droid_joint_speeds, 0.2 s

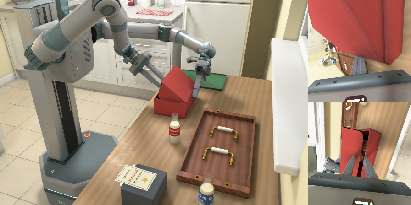R joints 129 0 -129 132 -126 72 52, 573 0 116, 78 -1 -62, -62 0 -78, 33. L joints 86 24 -91 63 133 -61 23, 746 4 67, -5 -76 -64, 1 64 -77, 0. Torso joints 550. Base. Camera 966 -1162 714, -30 81 -50, 94 34 -1

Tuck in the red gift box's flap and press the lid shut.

[-0.08, 0.00, 0.00, 0.00, 0.11, -0.11, -0.05, 0.74, 0.00, 0.00, 0.00, 0.00, 0.00, 0.00, 0.00, 1.00, -0.002, 0.000, 0.000, 0.00]
